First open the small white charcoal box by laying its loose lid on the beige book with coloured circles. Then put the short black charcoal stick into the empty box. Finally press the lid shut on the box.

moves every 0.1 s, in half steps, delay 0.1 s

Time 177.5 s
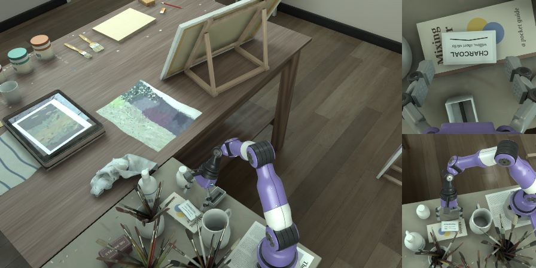C546 R486773431456583465438500578082

R495514495
R487528488
R483532487
R483530487
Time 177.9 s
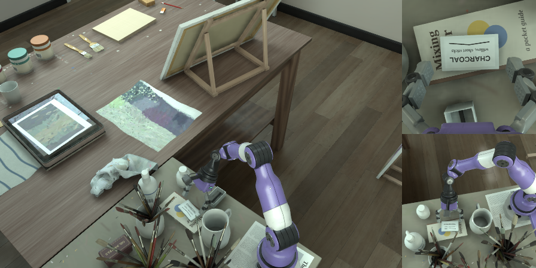C546 R484778429456583465438500578081

R487524488
R490518492
R495510497
hold
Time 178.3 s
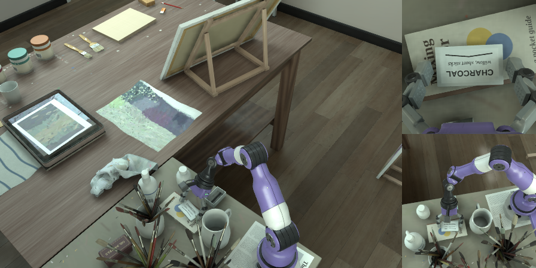C546 R481782427456583465438500578081

R500500500
R500500500500500500491
hold
hold
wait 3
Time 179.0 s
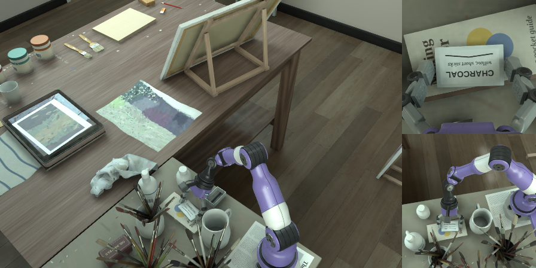C546 R481783427456583465438500578075

R500500500500500500497
hold
hold
R508484507500508500500
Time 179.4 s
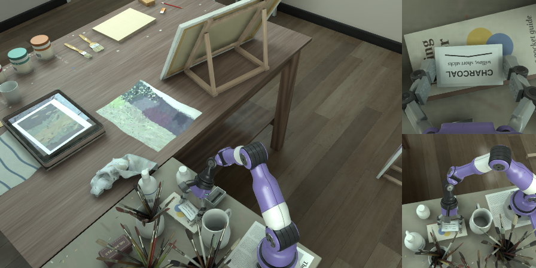C546 R481782427456583465438500578074

R514470515500520500500
R515470523500534500500
R514476526500546500500
R512482528500552500500
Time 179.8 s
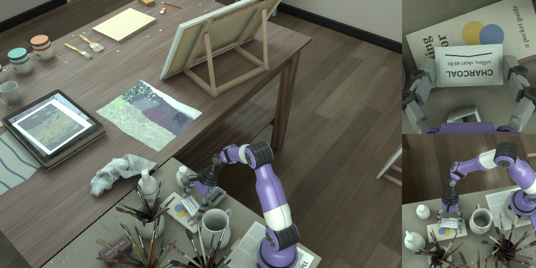C546 R484777431450583475454500589074

R513486530500554500500
R515490532500554498500
R513494534500554498500
R514498536500552500500
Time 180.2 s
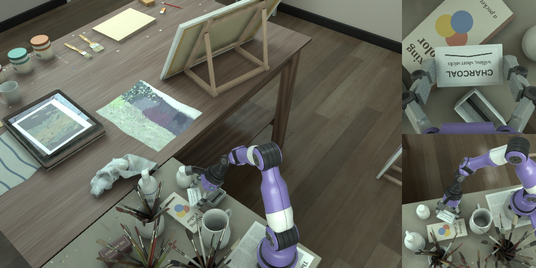C546 R487774438444583497494500600074

R513500534500552500500
R513500534500554500500
R513502534500554500500
R515504534500552500500
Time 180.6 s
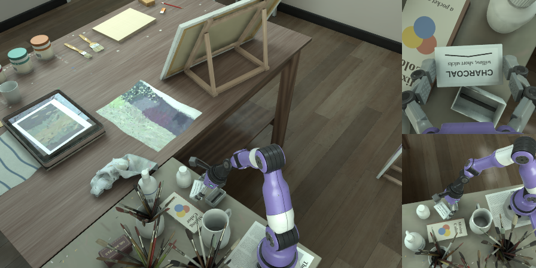C546 R490774446448583519535500594074

R515504532500548500500
R511502524502538500500
R510502516502526500500
R506502507500514500500
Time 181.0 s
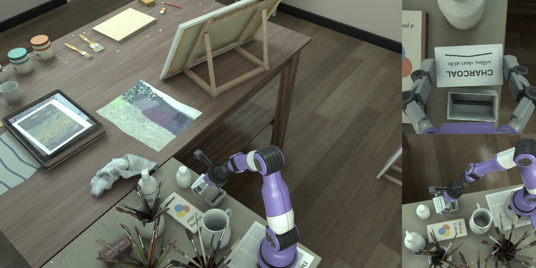C546 R493775452456583535563500577074

hold
hold
R516498488493500497500
R533498474487500495500
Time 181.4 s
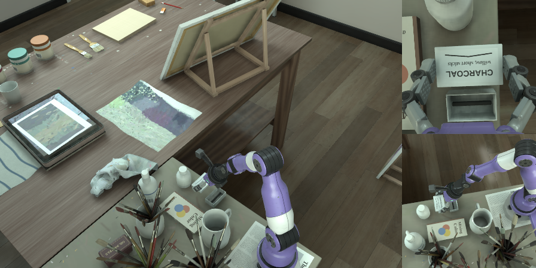C546 R494775452458583536566501575074

R544498466480498494500
R547500463478498492500
R533508474484498493500
R518520488
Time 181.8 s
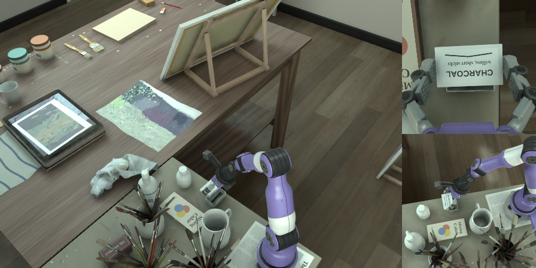C546 R503775445462589524566508575074

R507522496498500498500
R502514500
R500508498
R500504498
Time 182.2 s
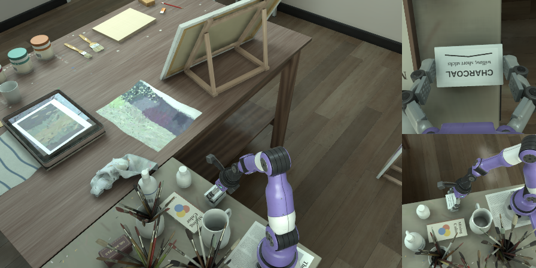C546 R505778444463590522566509575074

R501502496
R501502494
R500500492
R501500494504500501500
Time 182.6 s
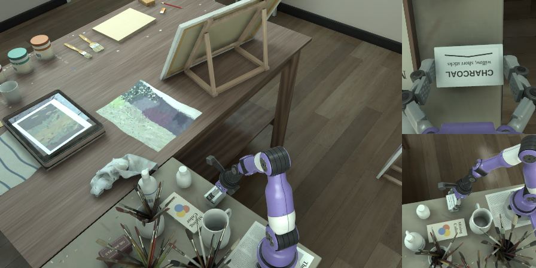C546 R505779443463590522566509575074

R499504494509500504500
R499508494513500505500
R501508496515500505500
R502508498515500505500
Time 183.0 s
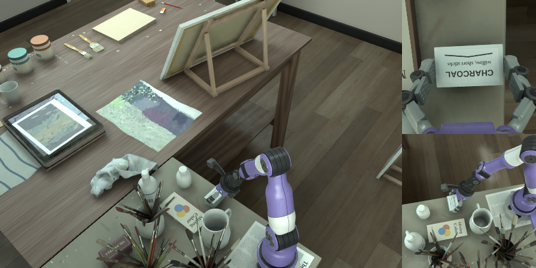C546 R505780441460587530566505575075

R502506498511500504500
R500504498509500502500
R500502500
hold
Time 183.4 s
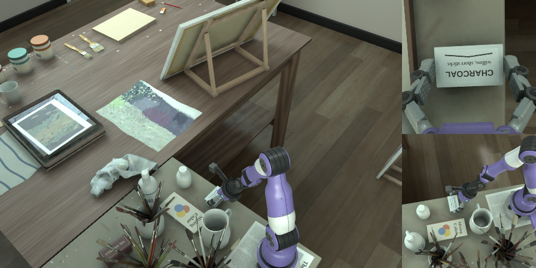C546 R505781441458583537566500575075

hold
R500500500
R500500500500502500492
R500502500
hold
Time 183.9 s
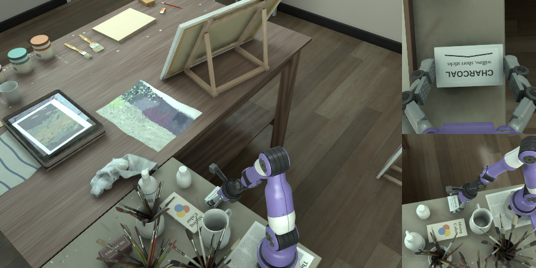C546 R505781441458583537566500575075

hold
R500502500
hold
R500504500
R500508500
R500510500
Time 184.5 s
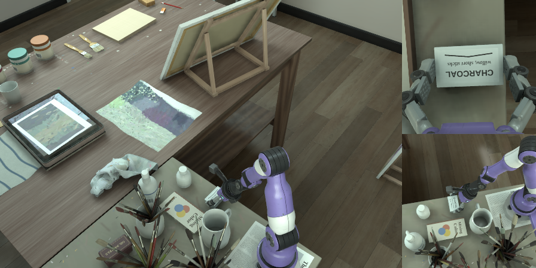C546 R505782441458583537566500575074

R500512500
R500514500
hold
hold
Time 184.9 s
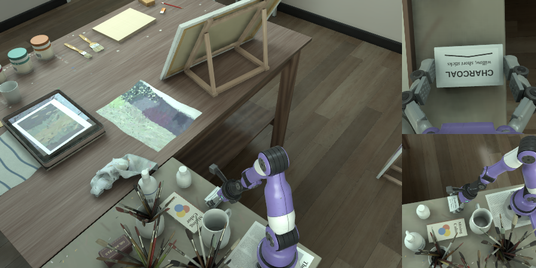C546 R505782441458582538566500575075

R500508500
R500504500
R500502498
hold
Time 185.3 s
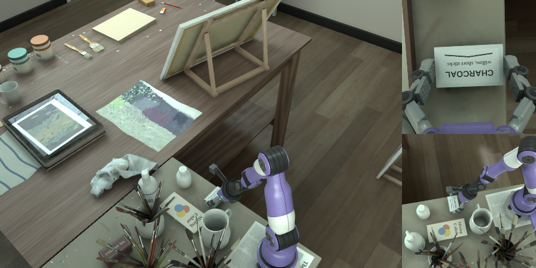C546 R505782441458583538566500575074

hold
R502504500498498500510
hold
hold
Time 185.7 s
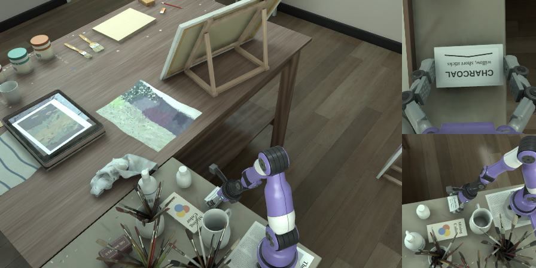C546 R505782441458583537566500575074

hold
hold
R498500500
R498496500
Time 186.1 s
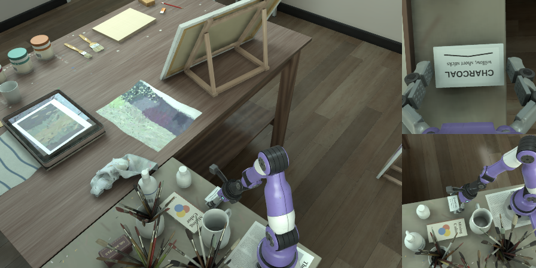C546 R505782441458583537566500575082

R500482500
R500466500
R500446500
R500432500
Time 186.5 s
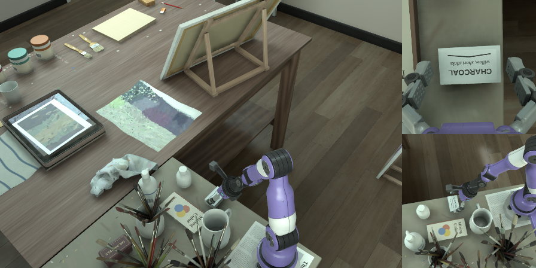C546 R505775441458583537566500575082

R500432500
R500438500
R498454500
R498470500
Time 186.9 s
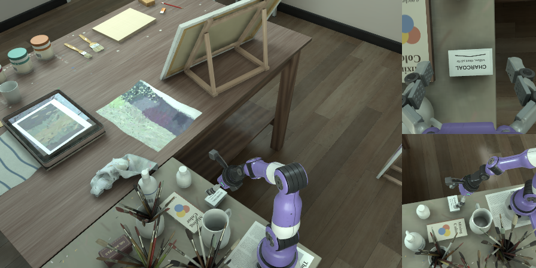C546 R505762441458583537566500575082

R500486500
hold
R500500500
hold
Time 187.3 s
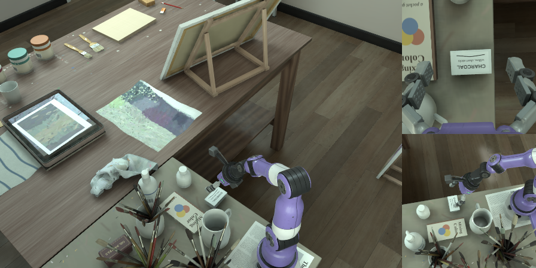C546 R505760441458583536566500575082

hold
hold
hold
hold
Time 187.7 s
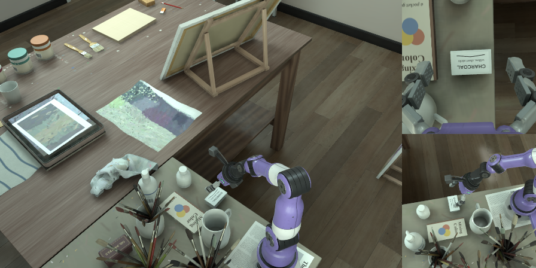C546 R505760441458583536566500575082

hold
hold
hold
hold
